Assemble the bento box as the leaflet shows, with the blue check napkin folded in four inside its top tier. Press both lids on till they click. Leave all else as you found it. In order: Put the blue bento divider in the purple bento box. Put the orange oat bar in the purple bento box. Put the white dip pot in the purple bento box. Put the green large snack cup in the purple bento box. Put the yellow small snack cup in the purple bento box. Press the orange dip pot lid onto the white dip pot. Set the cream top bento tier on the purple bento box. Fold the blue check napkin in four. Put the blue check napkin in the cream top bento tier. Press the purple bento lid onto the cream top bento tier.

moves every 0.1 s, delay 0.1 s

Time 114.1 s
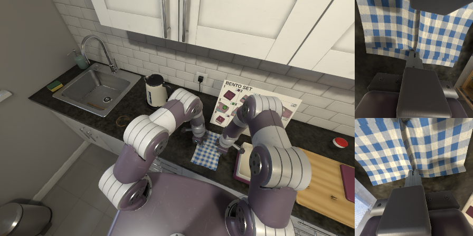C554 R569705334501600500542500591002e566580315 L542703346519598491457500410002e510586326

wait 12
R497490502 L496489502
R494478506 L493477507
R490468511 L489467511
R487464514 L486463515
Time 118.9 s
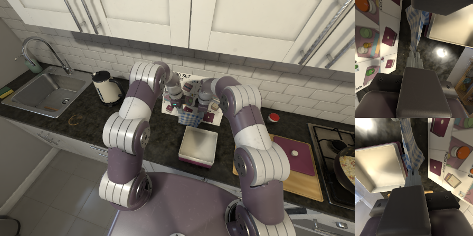C554 R539668374500600499524501597002e547572317 L511665381520598495475500403002e483566333

B498472492
B499483496
hold
hold
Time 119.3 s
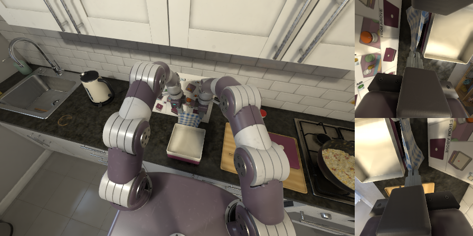C554 R539668374500600499524501597002e546572317 L510665381520598495475500403002e482566333

hold
hold
hold
hold
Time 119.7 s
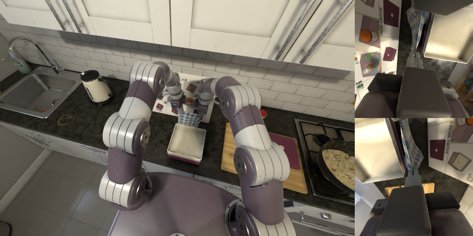C554 R540668374500600499524501597002e549572316 L511665381520598495475500403002e485566332

hold
hold
hold
hold
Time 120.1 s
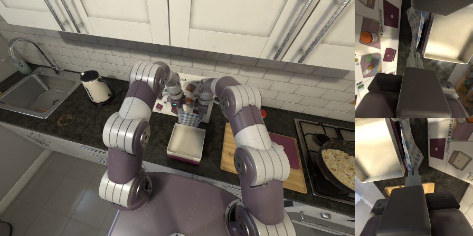C554 R540668374500600499524501597002e548572316 L511665381520598495475500403002e484566332

hold
hold
hold
hold
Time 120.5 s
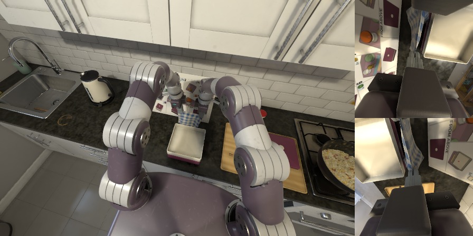C554 R540668374500600499524501597002e548572316 L511665381520598495475500403002e484566332

hold
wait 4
R502497487 L502497486
R503496473500499500500 L503495473500499500500
R498496459 L498496459
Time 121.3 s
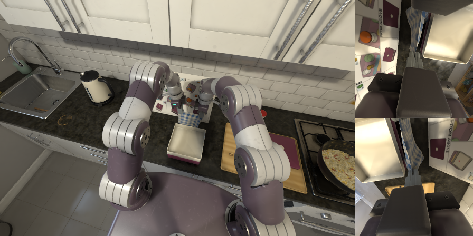C554 R540668372500600499524501597002e548570315 L512665379520598495475500403002e485564330

R491499451 L491499451
R488505449 L488504449
R488511451 L488510451
R489518457 L489517456
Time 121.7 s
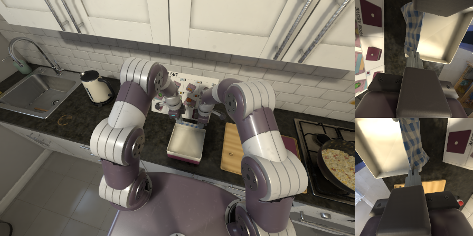C554 R537668354500600500524500597002e547560306 L509665361521598496476501403002e483556322

R491523462 L491522462
R493527467 L492527467
R494529470 L493529470
R494527476 L494526476
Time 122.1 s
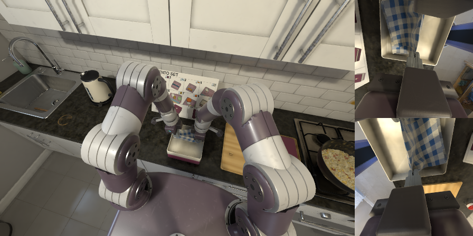C554 R533677337500600500524500597002e543560303 L505675344520598495476500403002e483557318

R495522481 L496521481
R497519484 L497519484
R498515488 L497515487
R499509492 L498508492
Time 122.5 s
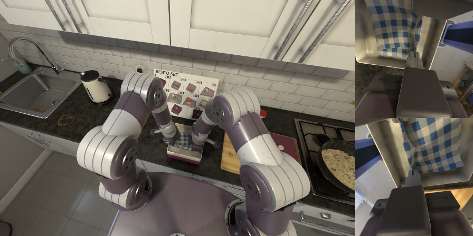C554 R531688329501600499524500597002e539565304 L503685336520598495476500403002e483564317

L500502497
hold
hold
hold
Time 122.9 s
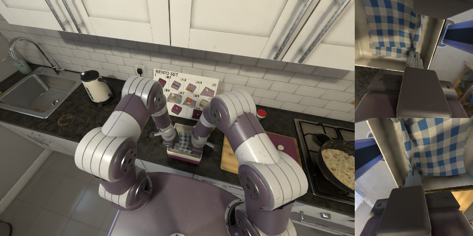C554 R531690327500600499524501597002e539567305 L502687334520598495476500403002e483566317

hold
hold
hold
L500500499
hold
hold
R501500499
hold
hold
hold
R500499499
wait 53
R501499499500500500528 L500500499500500500528
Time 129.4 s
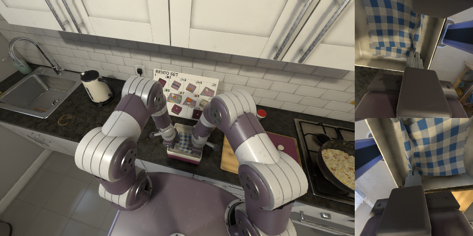C554 R531690327500600499524501597002e539567305 L502687334520598495476500403002e483566317

hold
hold
R500500499
hold
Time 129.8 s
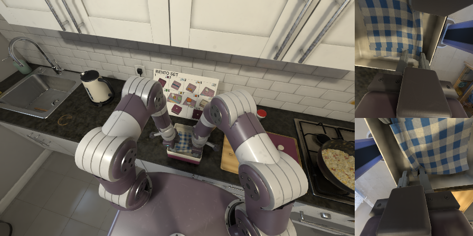C554 R531690327500600499524501597030e539567305 L502687334520598495476500403030e483566317

hold
R500499499
hold
L501499499
hold
L501499499
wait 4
R500492499 L500486499
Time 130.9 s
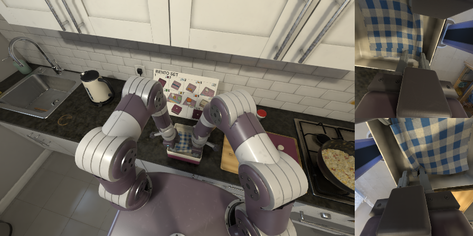C554 R531690327500600499524501597030e539567305 L502687334520598495476500403030e483566317

R500484499 L499471499
R500478498 L491464501
R504477498 L481465504
R519480500 L465477508
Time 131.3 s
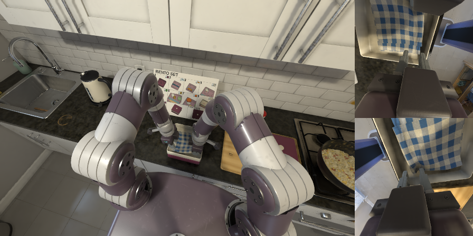C554 R531683327500600500524500597030e540562302 L500676335521598495476500403030e481557313

R537485502500501500500 L452492512
R549490504 L447499514
R554496504500501500516 L446500514
R556499503 L446500513
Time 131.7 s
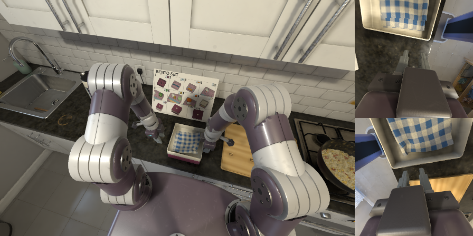C554 R547678329499600500525501597030e550557300 L481672340521598495476500403030e469553313

R557499502 L448500511
R557499502500501498500 L457500508
R557500502 L469500506
R556500503 L485500503
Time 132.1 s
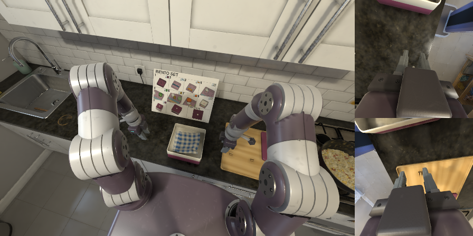C554 R571677330499600499526501597046e565557300 L461672345521598495476500403030e457555316

R556500503
R558500503 L500499499
R557500502500501499500
R556500502
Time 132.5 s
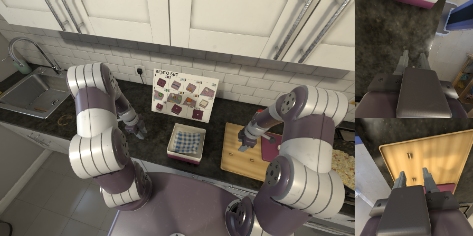C554 R594678332499600500526501597046e579559300 L458672346520598495476500403030e455556316

R555499503
R556499503
R557499503500501498500
R556500503
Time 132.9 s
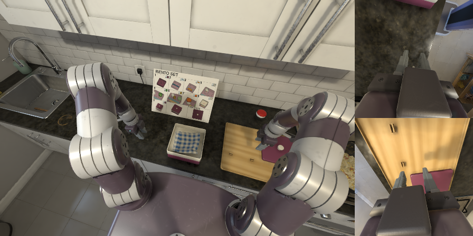C554 R617677334499600499527501596046e592564299 L458672346520598495476500403030e455556316

R555501503500501499500
R555503503
R554508503
R550517503501501499500
